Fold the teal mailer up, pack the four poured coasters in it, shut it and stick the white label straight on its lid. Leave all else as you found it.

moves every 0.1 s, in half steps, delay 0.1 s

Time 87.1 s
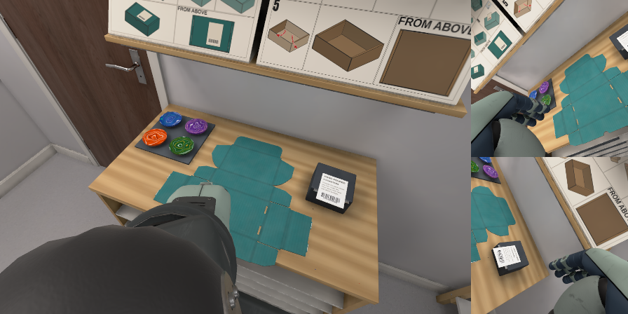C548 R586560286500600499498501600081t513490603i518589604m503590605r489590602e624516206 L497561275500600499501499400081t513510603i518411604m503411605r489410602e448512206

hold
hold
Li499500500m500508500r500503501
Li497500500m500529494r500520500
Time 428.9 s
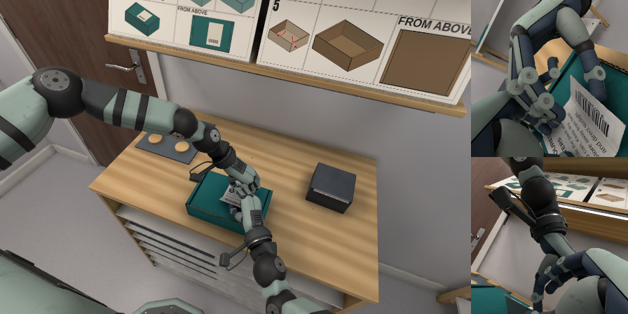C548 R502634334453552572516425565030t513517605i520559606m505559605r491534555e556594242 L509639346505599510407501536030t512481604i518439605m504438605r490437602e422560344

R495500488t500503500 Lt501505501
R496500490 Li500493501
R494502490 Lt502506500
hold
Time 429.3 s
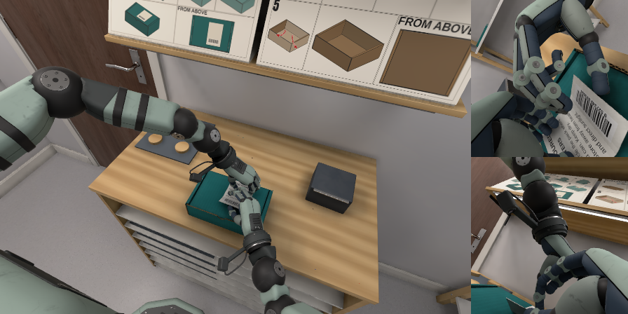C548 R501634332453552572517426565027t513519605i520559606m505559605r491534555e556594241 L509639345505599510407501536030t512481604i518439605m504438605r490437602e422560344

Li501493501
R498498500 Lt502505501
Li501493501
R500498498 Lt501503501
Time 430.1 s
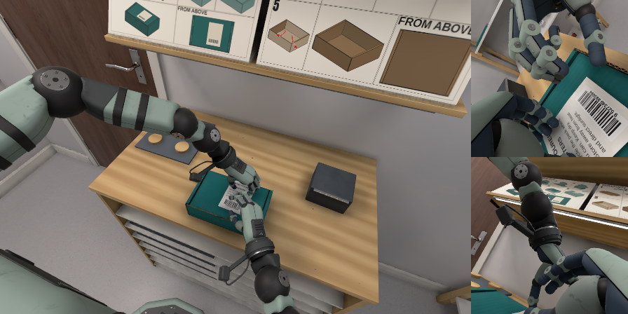C548 R504628324453554570513426566027t513519605i520559606m505559605r491534555e558586231 L509639346504599510407500536035t513485605i518437605m504438605r490437602e422560344

R558482459489484475500 L489490483t500501500
R560484463487482475500 L484492467t499498500i500499500
R559484469487482475500 L485506471t499497500i500505500
R557484477487482473500 L489520487i500506499
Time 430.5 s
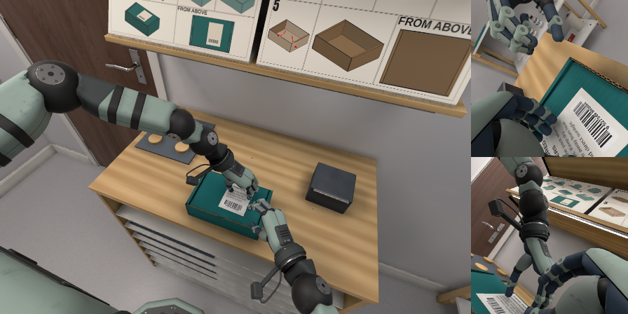C548 R517626316457568559491431572027t513519605i520559606m505559605r491534555e555574213 L507639341504599510407500536038t513485605i518433606m504438605r490437602e420558345

R555486487487482473500 L496522496i500505499
R556488493487482473500 Li500504499
R554490497487482473500 L494518500i500504500
R554488499487482473500 Lt501497500i500502500m500501500
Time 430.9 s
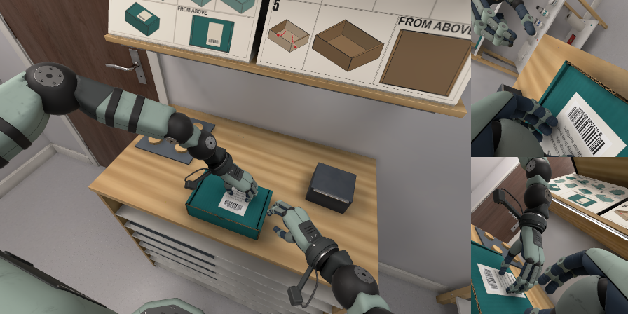C548 R529623313465581547468443575027t513519605i520559606m505559605r491534555e553572208 L507639340504599510407500536036t512485605i517436605m504438605r490437602e421559344

R552488499485484473500 Lt501492499i500503500m500502500
R552488497485484473500 Lt501487497i500506499m500503499
R536490498491488482500 Lm500503499
R514496499496494492500 Lt501490498
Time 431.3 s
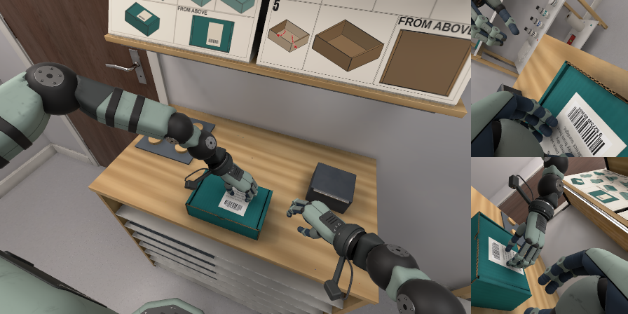C548 R540621312476590536451456575027t513519605i520559606m505559605r491534555e554571211 L507640340505599510407501537025t513477603i517437605m504440605r490437602e421559345

L490506500t500507502i501501501m500498501
L486490497
L481486477e492490502
L480490453t500504500
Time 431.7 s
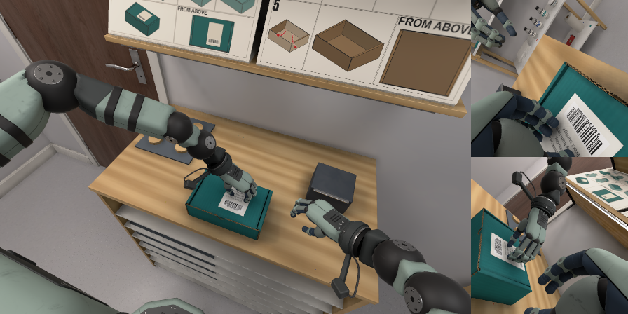C548 R540622313476591535449458575027t513519605i520559606m505559605r491534555e554571211 L506638339504599510407500536031t513482605i518438606m504439605r490437602e419557345

L482508455
L491522478
L496524494
Li500498500
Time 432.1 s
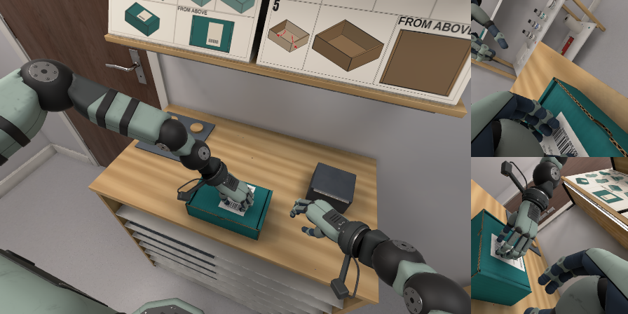C548 R540621312476591535449458575027t513519605i520559606m505559605r491534555e554571211 L504640333505599510407501536032t512484604i518441605m504439606r490437602e418558345

R498500502
Li500497501
Li500496501
Lt501500501
hold
Li501495501
hold
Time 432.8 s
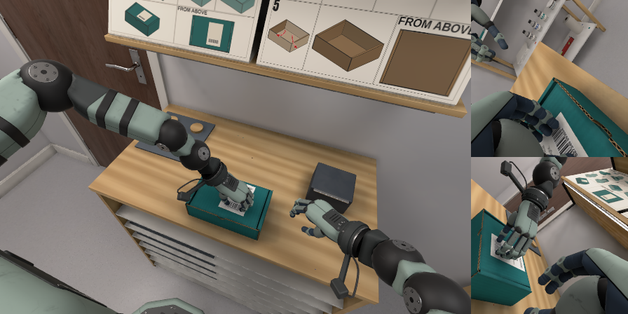C548 R540622312476591535449458575027t513519605i520559606m505559605r491534555e554571212 L504640333504599510407500536031t512483605i518440605m504439606r490437602e419558345

Li501495501
Li501494501
Rt500497500i500503500m500504501 L492488502t501504500i500490501m500496500r500497500
Rt500493500i500507500m500507501 L486450503498498500500t501509500i500485500m500492500r500493500
Rt500490500i500510500m500510500 L464432510496492494500t500511500i500487500m500490500r500490500
Rt500488500i500511500m500511500 L429446516496484490500t500512500m500489500r500489500
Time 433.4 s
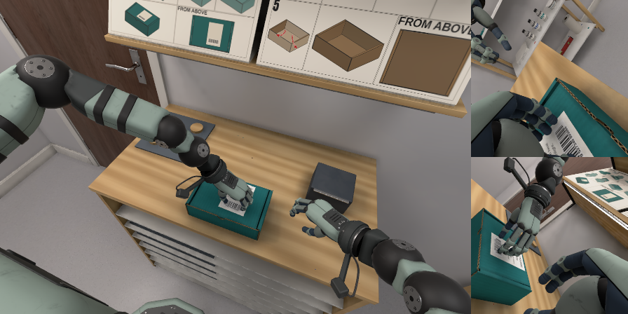C548 R541622313476591535450458575035t513516605i520563606m505563606r491534555e554571211 L502633333504599509406501535044t513488605i518429606m504433606r490433602e413552346

Rt500488500i500512500m500512500 L407466521493480486500t499511500i500494500m500489500r500489500e389492527
Rt500488500i500512500m500512500 L399476525493478486500t500511500i500493500m500488500r500489500e379506524
Rt500488500i500512500m500512500 L401482525491478488500t500511499i500492499m500488499r500489500e384504512
Rt500488499m500512499 L405484523491478488500t500511499i500491499m500489500r500489500e384506502
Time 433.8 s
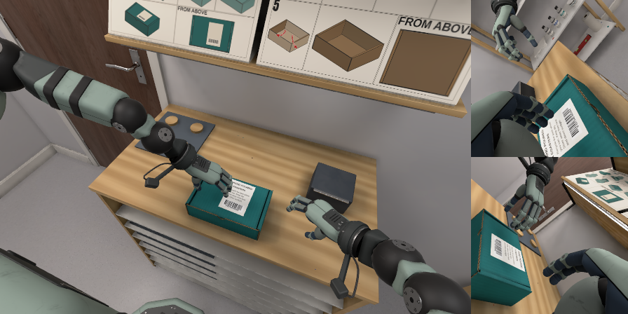C548 R540621313476591535449458575064t513501605i520578606m505577606r491534555e554571211 L483626338512599506403511520070t513502605i518419606m504420606r489419603e388551351

Rt500490498i500509498m500510499 L407482523491478488500i500493499e379512492
L403482523493478488500m500496500
L401482523493478486500t500502500
L403482521491478486500
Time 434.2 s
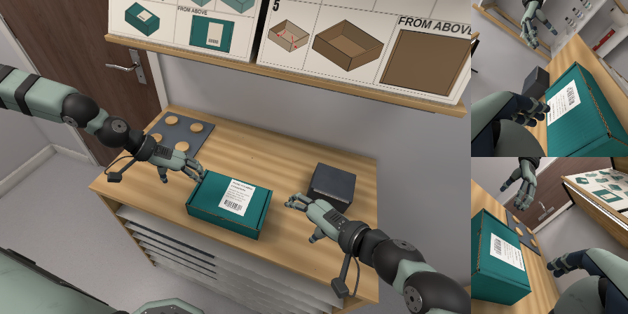C548 R540622313476591535450458575081t512490603i520588604m505589605r491534555e554571211 L463623343521598503402521503081t513510603i518412605m504411606r489410602e361554347

L431488515494484492500
L470496505
L496500500500500500500
hold
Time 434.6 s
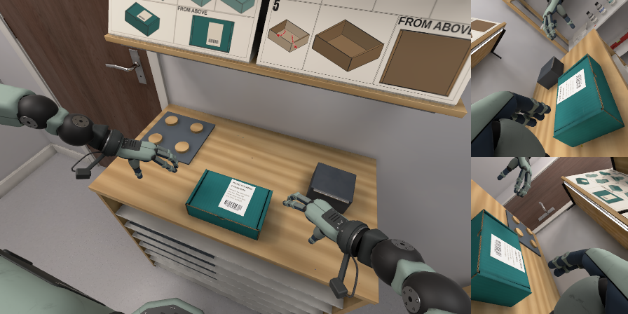C548 R540621312477591535449458575081t512489603i520589604m505589605r491534555e554571212 L452621346526597502404526494081t513511603i518412605m504410605r489410602e350556342

hold
hold
L496498498
hold
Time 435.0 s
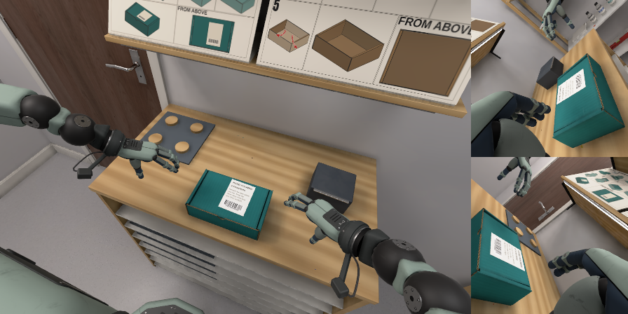C548 R540622313476591535449458575081t512489603i520589604m505589605r491534555e554571211 L452621346526597502404526494081t513511603i518412605m504410605r489410602e350556342

R496498498 L498498500
hold
R498498498 L498498498
hold
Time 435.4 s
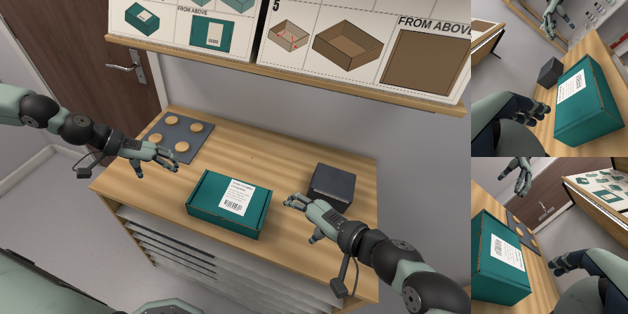C548 R540622313476591535450458575081t512489603i520589604m505589605r491534555e554571211 L452621346526597502404526494081t513511603i518412605m504410605r489410602e350556342

hold
hold
hold
hold
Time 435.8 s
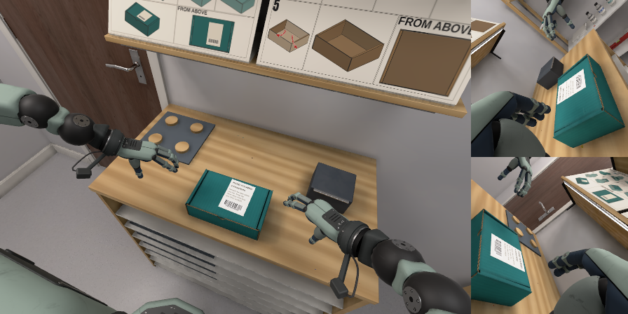C548 R540621312476591535449458575081t512489603i520589604m505589605r491534555e554571211 L452621346526597502404526494081t513511603i518412605m504410605r489410602e350556342

hold
hold
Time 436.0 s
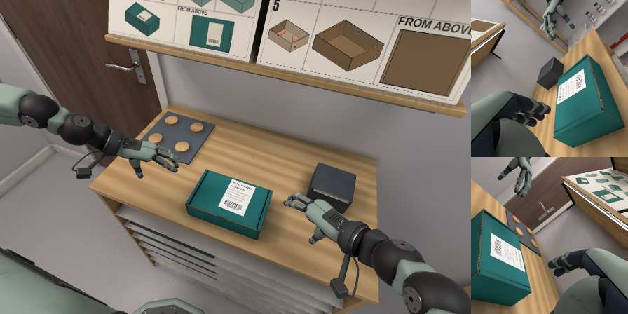C548 R540621312476591535450458575081t512489603i520589604m505589605r491534555e554571211 L452621346526597502404526494081t513511603i518412605m504410605r489410602e350556342

hold
hold
hold
hold
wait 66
done
